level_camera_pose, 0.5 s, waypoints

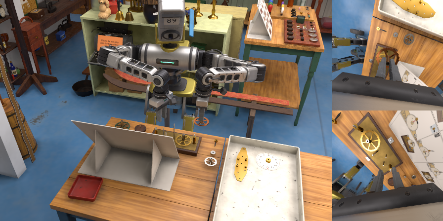R -24 891 1154, 1 100 -1, -64 0 -77, 24. L 154 856 1112, 0 100 0, -20 0 -98, 11. Base. Camera 1049, 0 59 80, 100 0 0
R494723539501600499436500423024 L539714528500600500480500402011 B500500500

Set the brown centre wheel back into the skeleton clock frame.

R460727545500600500435500424024 L509715537500600500480500402000
